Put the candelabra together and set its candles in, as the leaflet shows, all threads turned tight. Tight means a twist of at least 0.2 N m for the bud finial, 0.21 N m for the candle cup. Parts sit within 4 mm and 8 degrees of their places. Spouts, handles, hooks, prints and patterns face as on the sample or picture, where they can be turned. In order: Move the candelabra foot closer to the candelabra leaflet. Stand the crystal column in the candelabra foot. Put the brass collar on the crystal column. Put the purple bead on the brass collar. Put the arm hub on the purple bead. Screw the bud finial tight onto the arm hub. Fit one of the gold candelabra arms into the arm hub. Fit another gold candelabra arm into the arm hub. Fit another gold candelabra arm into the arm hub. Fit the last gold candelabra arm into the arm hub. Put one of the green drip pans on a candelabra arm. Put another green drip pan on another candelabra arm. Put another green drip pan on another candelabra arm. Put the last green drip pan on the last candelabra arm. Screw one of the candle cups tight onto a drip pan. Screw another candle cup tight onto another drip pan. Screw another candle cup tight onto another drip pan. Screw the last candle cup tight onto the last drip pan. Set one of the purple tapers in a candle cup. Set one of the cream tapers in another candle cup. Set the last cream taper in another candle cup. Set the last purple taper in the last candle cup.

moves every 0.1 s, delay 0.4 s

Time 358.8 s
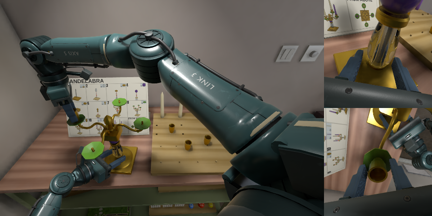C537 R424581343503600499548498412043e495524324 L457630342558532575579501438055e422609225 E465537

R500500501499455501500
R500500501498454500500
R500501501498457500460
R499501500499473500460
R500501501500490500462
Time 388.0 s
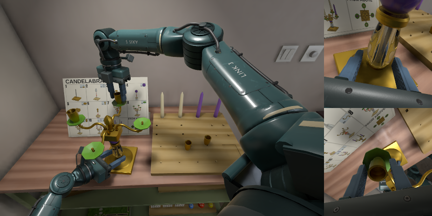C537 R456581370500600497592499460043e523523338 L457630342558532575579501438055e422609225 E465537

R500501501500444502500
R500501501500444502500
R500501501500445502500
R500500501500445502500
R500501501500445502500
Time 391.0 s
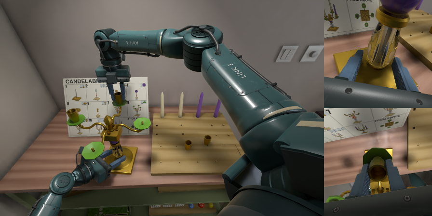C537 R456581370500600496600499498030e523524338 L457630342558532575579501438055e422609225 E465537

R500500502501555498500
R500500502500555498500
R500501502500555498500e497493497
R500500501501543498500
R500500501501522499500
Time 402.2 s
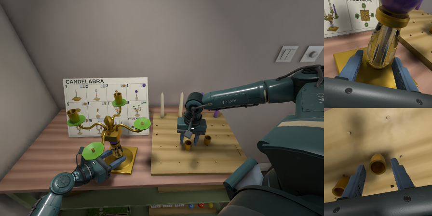C537 R529629352501600500400501510047e591542327 L457631342558532575579501438055e422609225 E465537

R500501501500500500460
R500501501500500500460
R500500500500500500460
R500500500500500500462
hold
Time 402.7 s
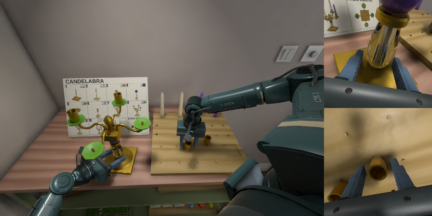C537 R529632352501600500400501510047e590542328 L457630342558532575579501438055e422609225 E465537

hold
R500499500
R500493500
R499487501
R499484501
R500484500
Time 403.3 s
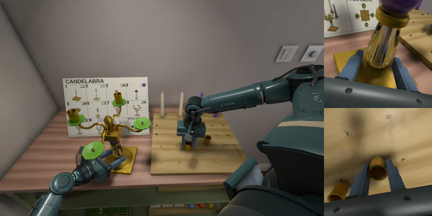C537 R529632352500600500400500510030e590542328 L457630342558532575579501438055e422609225 E465537

R500490500
hold
hold
R498493498500499500500
R496485494500497500500
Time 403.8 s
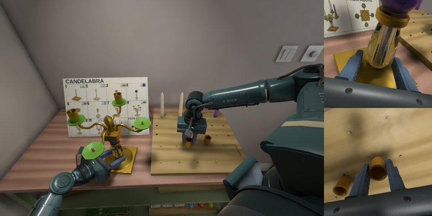C537 R529626352500600500400500510030e592542326 L457630342558532575579501438055e422609225 E465537

R489476485500492500500
R481470476500487499500
R474467470500483499500
R471468467500480500500
R469469467500478500500e482486513
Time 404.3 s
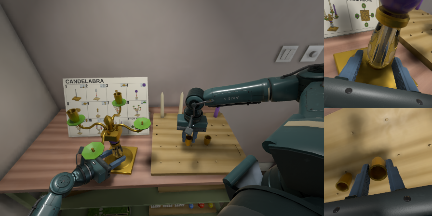C537 R528622351500600500400500508030e593541325 L457630342558532575579501438055e422609225 E465537

R467470468500477500500e473483517
R465471469500476500500e467480518
R463472469499475500500
R461471472500474500500
R460471474500473500500
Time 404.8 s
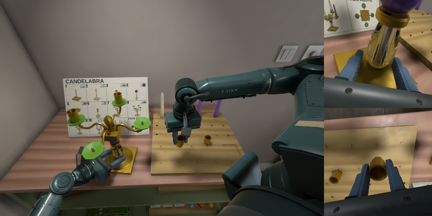C537 R515605335501600501403501476030e588536329 L457630342558532575579501438055e422609225 E465537

R458472476500472500500
R456473478500470500500e449478507
R455474482500469500500e448479502
R453474485500469500500e450482499
R451475489500467500500
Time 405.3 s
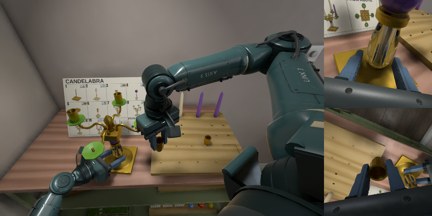C537 R496590320501600502424502435030e567526338 L457630342558532575579501438055e422609225 E465537

R450479494500466500500
R451486500500467499500
R453494505501469500500
R468503506501478500500
R484510505500489500500
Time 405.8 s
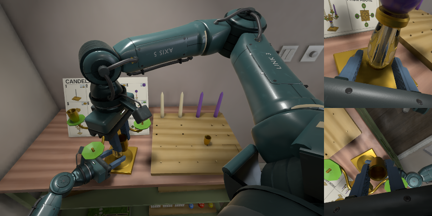C537 R471575310500600503472503404030e539516339 L457630342558532575579501438055e422609225 E465537

R495509504
R499504502500499501500
hold
hold
R500504500e500497499
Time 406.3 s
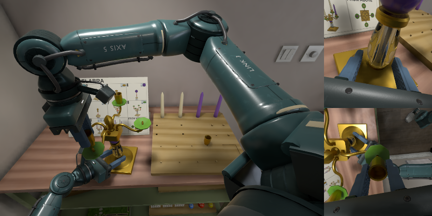C537 R452573311501600503516503401030e521518336 L457630342558532575579501438055e422609225 E465537

R500508499
R501510499
R500510500501500500500
R500509502
R500510503
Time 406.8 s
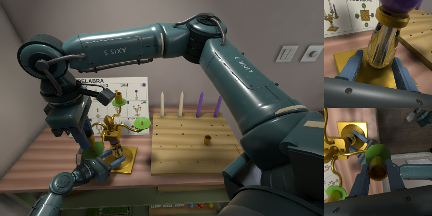C537 R451575311500600503518503402030e521518336 L457630342558532575579501438055e422609225 E465537

hold
hold
R501502503
R501497503
R500495502
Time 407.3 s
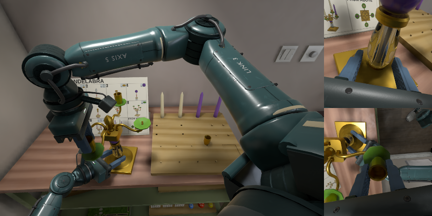C537 R451578311499600503518503402030e521519337 L457630342558532575579501438055e422609226 E465537

R500495502
hold
hold
hold
R499500501499500500500
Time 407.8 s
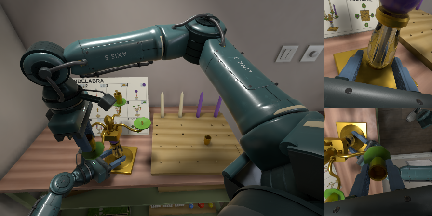C537 R452577311500600504518504402030e521518336 L457630342558532575579501438055e422609225 E465537

R499502502
R499505501
R500507500
R500507500
R500505502
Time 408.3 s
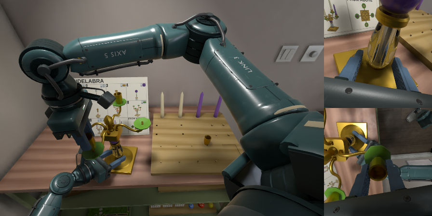C537 R451576311500600503518503402030e521518336 L457630342558532575579501438055e422609225 E465537

hold
hold
hold
R500502500
R500504500
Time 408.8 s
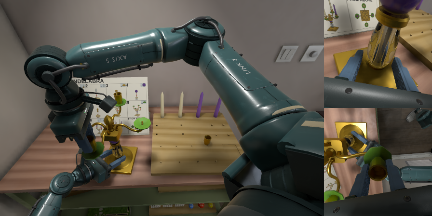C537 R451579312500600503518503402030e521520337 L457630342558532575579501438055e422609225 E465537

hold
hold
hold
R499501501499525501500
R499501501499550502500e499492497
R500501501500560502500
